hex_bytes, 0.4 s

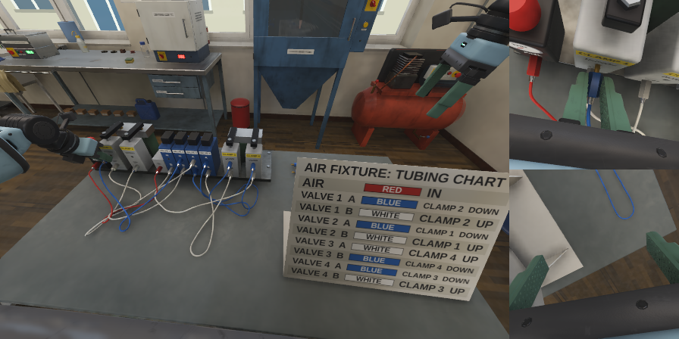R 408 179 418, -16 98 7, 39 0 92, 110. L -520 411 482, 5 86 50, 100 -1 -9, 15. Base. Head 5 44. Camera 1369, 0 69 72, 100 0 0

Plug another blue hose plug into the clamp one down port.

80080080080080080000086F802840800800800FFF800800800800800
